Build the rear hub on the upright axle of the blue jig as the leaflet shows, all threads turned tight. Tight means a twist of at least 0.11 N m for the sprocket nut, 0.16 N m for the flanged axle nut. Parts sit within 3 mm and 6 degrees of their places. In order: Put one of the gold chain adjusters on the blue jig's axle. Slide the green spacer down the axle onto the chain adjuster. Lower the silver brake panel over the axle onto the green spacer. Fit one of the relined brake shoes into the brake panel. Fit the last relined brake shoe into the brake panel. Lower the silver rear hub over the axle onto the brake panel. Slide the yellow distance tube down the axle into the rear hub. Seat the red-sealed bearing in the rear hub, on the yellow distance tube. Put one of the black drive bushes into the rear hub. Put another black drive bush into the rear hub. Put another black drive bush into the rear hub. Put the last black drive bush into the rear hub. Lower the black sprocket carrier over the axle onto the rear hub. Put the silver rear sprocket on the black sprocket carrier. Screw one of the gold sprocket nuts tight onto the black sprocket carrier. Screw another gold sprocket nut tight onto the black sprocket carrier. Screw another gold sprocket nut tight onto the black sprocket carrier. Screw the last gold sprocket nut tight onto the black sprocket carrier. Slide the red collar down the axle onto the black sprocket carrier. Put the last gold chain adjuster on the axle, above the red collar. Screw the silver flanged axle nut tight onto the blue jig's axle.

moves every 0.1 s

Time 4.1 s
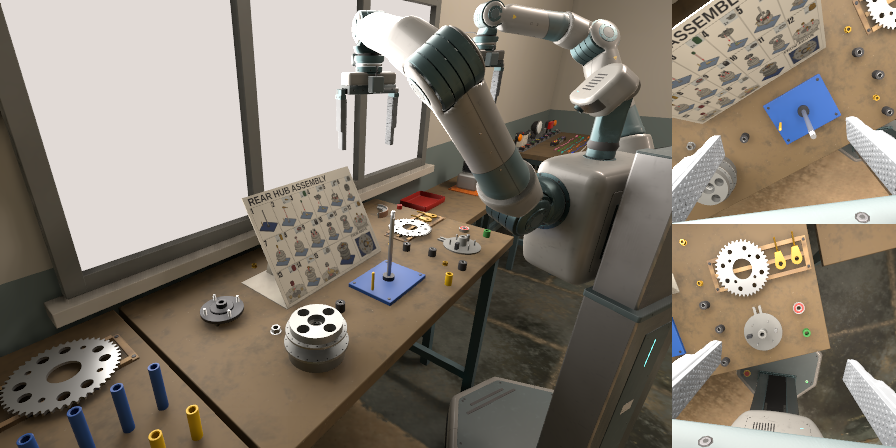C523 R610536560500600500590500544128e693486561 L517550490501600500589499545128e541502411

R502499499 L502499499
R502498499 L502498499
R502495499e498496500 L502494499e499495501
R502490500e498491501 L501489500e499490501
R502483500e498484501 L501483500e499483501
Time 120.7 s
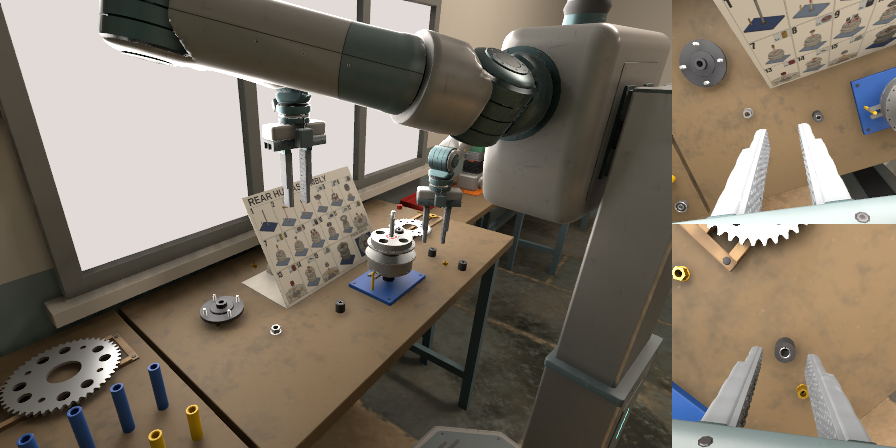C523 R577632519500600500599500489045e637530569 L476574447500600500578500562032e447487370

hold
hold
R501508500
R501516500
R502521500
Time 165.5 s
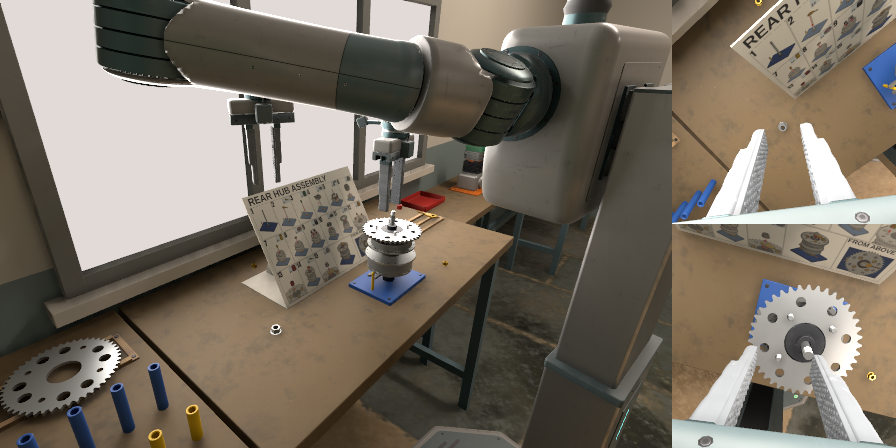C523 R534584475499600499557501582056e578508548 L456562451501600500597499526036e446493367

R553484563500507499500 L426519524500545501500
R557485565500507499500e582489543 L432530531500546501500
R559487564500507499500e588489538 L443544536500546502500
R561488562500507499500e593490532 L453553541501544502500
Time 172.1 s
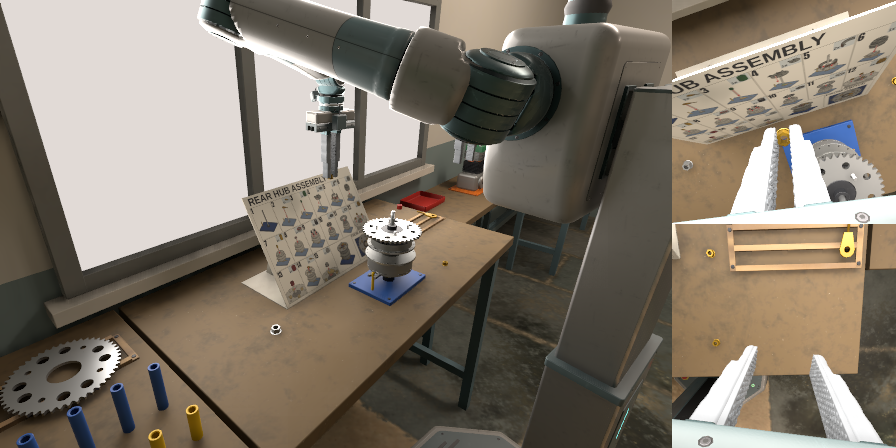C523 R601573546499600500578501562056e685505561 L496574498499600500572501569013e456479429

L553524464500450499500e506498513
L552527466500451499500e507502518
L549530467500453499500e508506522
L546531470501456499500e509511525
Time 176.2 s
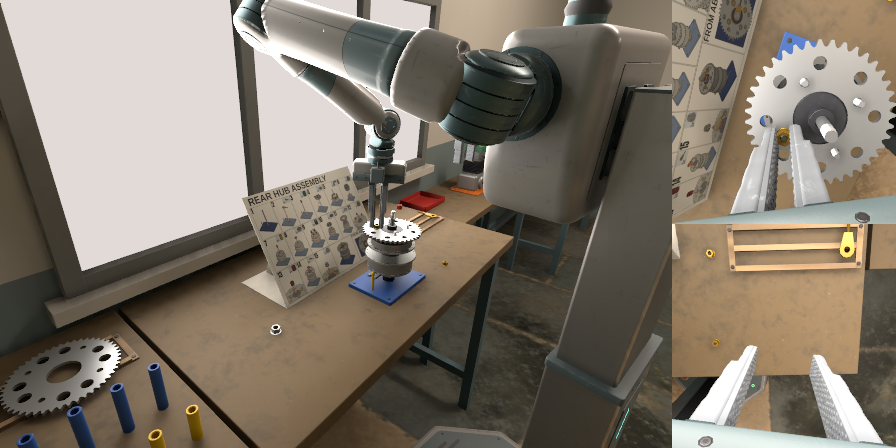C523 R601574546499600500578501562056e685505561 L525601479500600500594500466013e466481448

L500501498500575500500
L500501498500575501500
L500501498500575500500e510489507
L500501498500574500500
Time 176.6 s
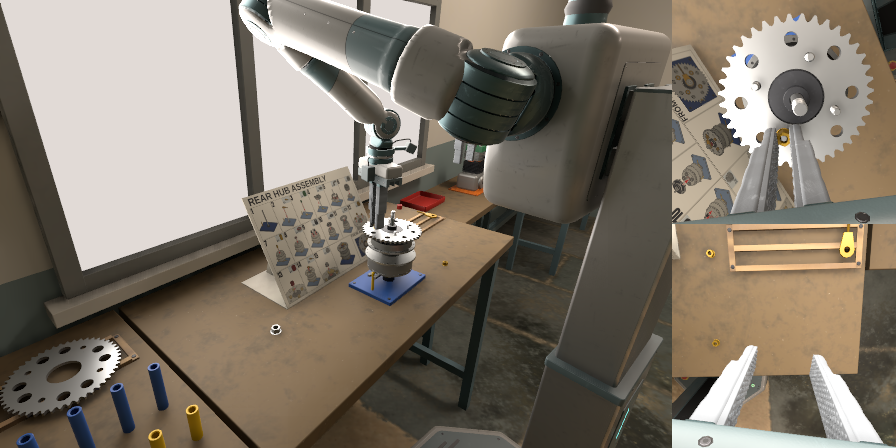C523 R601574546499600500578501562056e685505561 L525601479500600500538500408013e469477450

L500501498500574500500
L500501498500574500500e511489508
L500501498500575500500
L500501498500575500500
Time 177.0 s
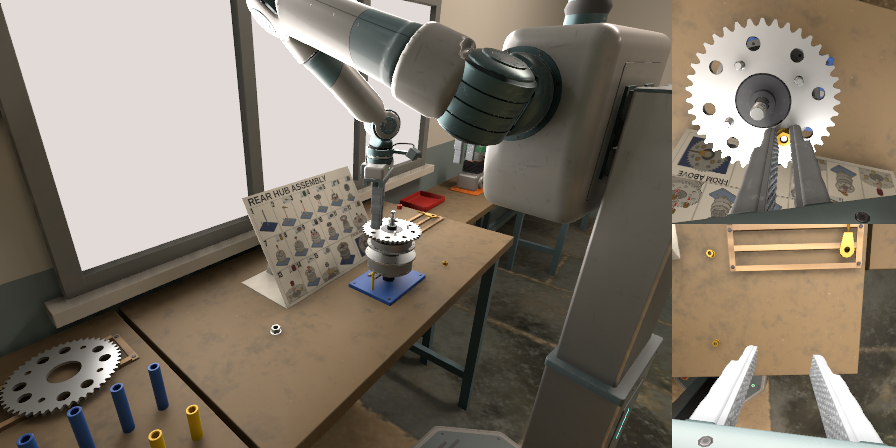C523 R601573546499600500578501562056e685505561 L525601479500600500458500409013e472473452

L500501498501575500500e512490507
L500501498500575500500
L500501498500575500500
L500501498500575501500
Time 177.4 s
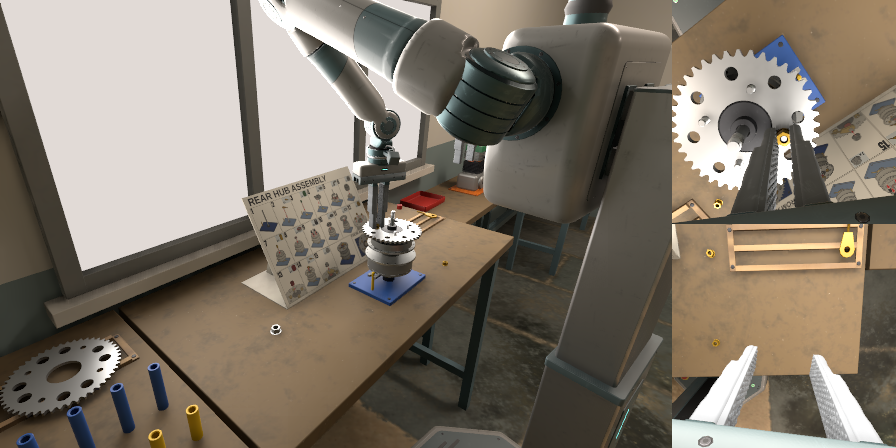C523 R601574546499600500578501562056e685505561 L525601479500600500404500471013e476469454

L500501498500575500500e513490508
L500501498500575500500
L500501498500575500500
L501501498500571500500
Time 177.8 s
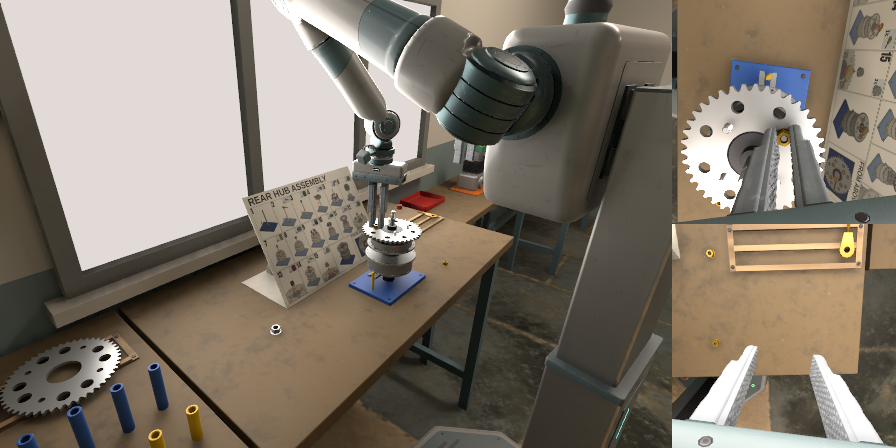C523 R601574546499600500578501562056e685505562 L525601479500600500414500552013e480466456

L501501498500551500500
L500501498500529500500e508496505
hold
hold
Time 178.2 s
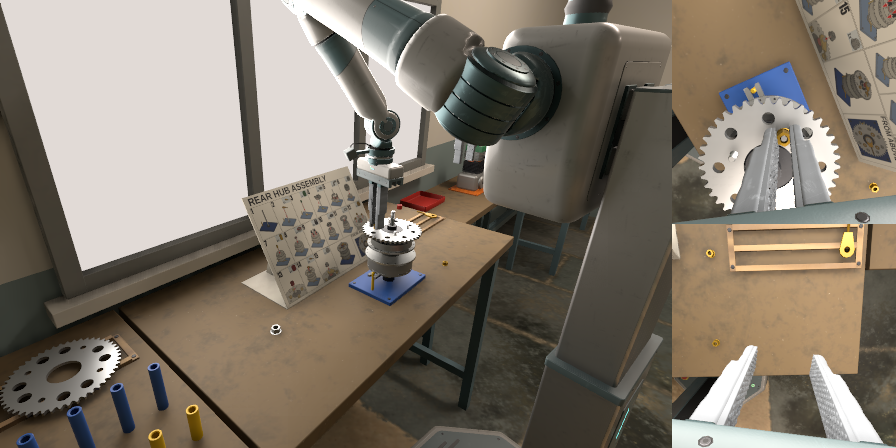C523 R601574546499600500578501562056e685505562 L525601479500600500445500584013e483464457

hold
hold
L500501498500500500510
L501501498500500500509
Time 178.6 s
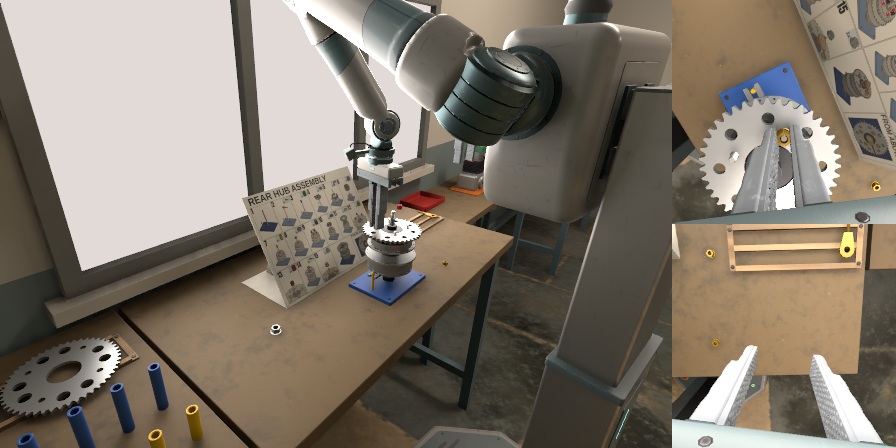C523 R601574546499600500578501562056e685505562 L525602479500600500446500584021e483463457

hold
hold
L500499498500487500500e482515492
L500499498500464500500e455542477
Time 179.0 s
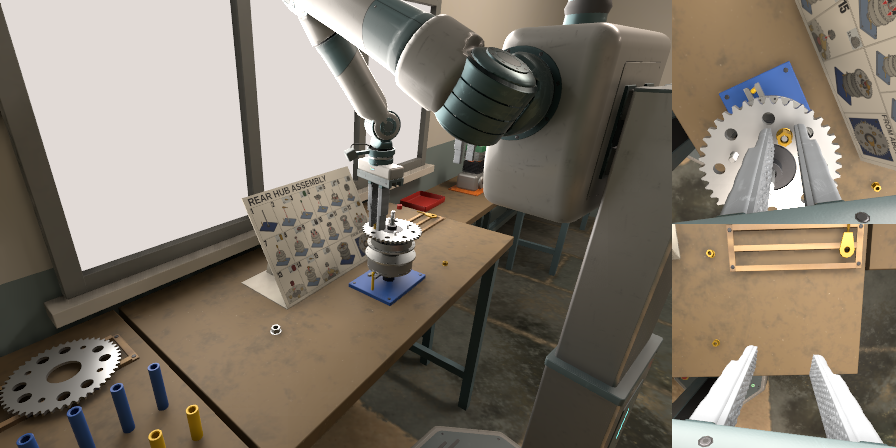C523 R601574546499600500578501562056e685505561 L525602479500600500444500583022e482464457

L500500498501442500500e434572464
L498500498501429500500e434587460
L496499498501424500500e453571468
L497499499500423500500
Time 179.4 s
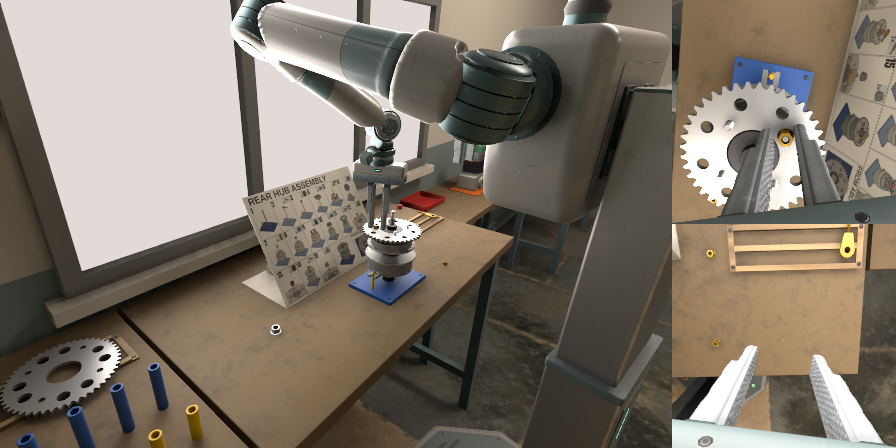C523 R601573546499600500578501562056e685505562 L525602478500600500404500527022e463488446

L500499499500423500500
L502499499500423500500
L501499499500423500500
L500499499500423500500e496514496
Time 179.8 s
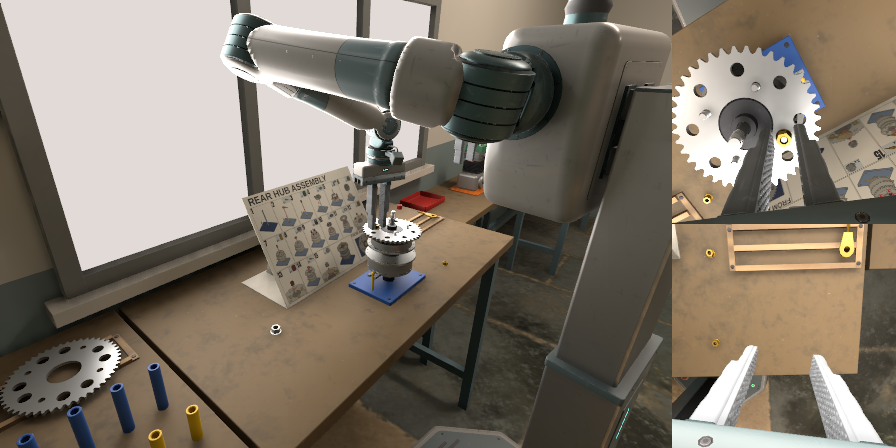C523 R601574546499600500578501562056e685505561 L525602479500600500417500444022e459495443

L499500499500423500500
L500500499501422500500
L500499498500422500500e496511496
L501499498500423500500
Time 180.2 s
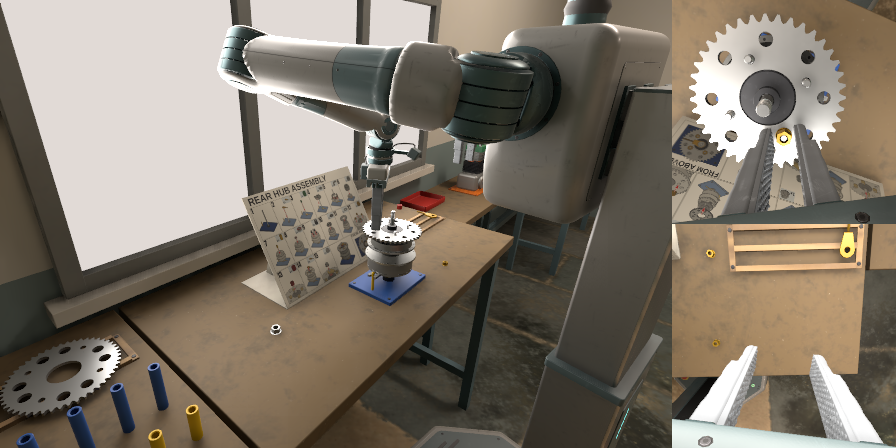C523 R601574546499600500578501562056e685505561 L525602479500600500491500400022e457500441

L500499498500423500500
L500500499500423500500
L500500499500423500500e497514496
L499499498500423500500
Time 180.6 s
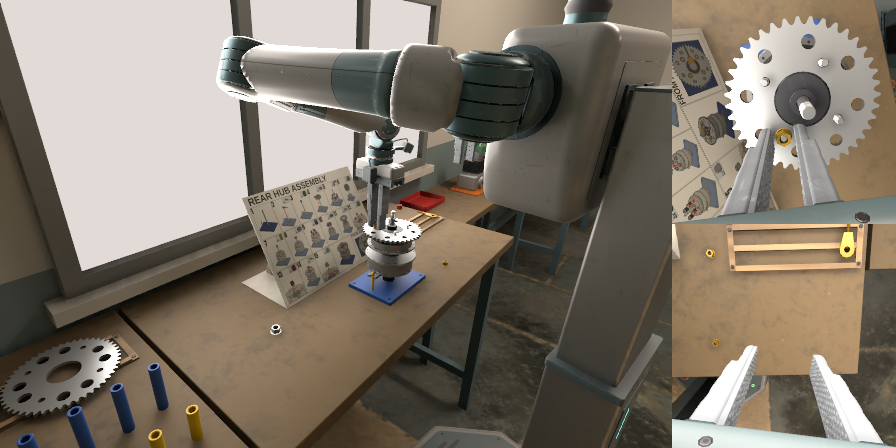C523 R601574546499600500578501562056e685505561 L525602479500600500570500429022e456504440

L500499498500423500500
L500499498500422500500
L500499499501422500500e496513495
L500500499500423500500
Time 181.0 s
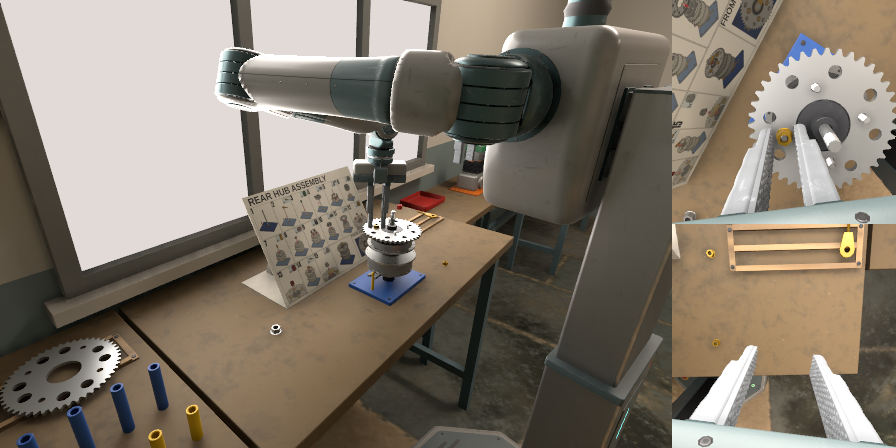C523 R601573546499600500578501562056e685505561 L525602479500600500600500508022e455509439

L500499499501423499500
L500500498500423499500e498514495
L500499498501436500500
L500499498500459500500
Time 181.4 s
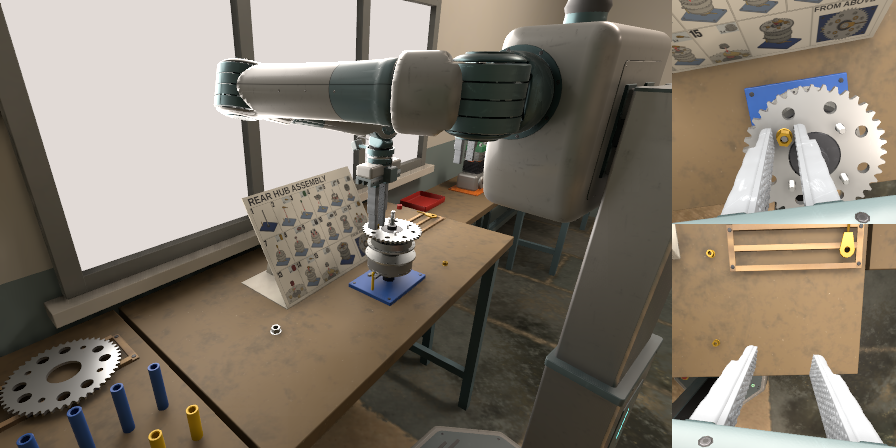C523 R601574546499600500578501562056e685505561 L525602479500600500560500580022e454513437

L500499499500481500478
hold
hold
hold
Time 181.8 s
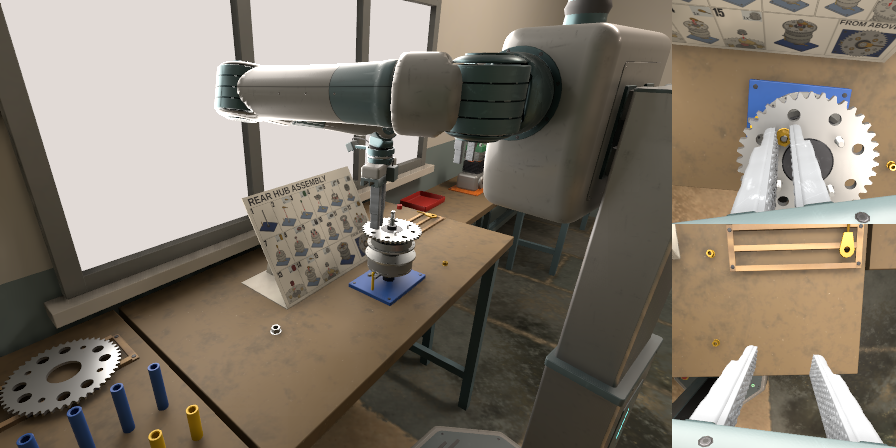C523 R601574546499600500578501562056e685505561 L525601479500600500546500589013e454514437

L500500498500513500500
L500500498500536500500
L500500498500558500500
L500500498500570500500e501486503
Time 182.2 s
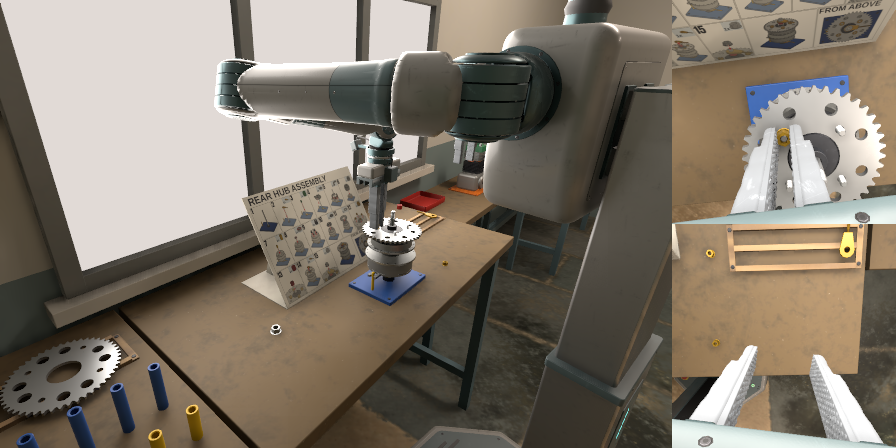C523 R601574546499600500578501562056e685505561 L525602479500600500571500571013e454512437

L500500498500575500500
L500500498500576500500
L500500498500577500500
L500500498500577500500e504487505
